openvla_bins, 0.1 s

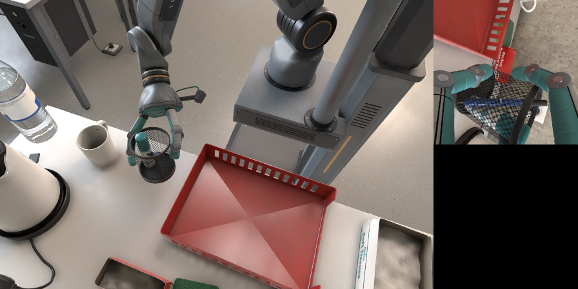R -104 20 586, 18 98 -8, -39 -1 -92, 64, tips 0 -27 145, 16 8 144, -65 35 146. Camera 663, 2 -55 -83

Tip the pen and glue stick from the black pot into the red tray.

128 128 128 128 128 128 87 128 128 128 128 128 128 128 128 128
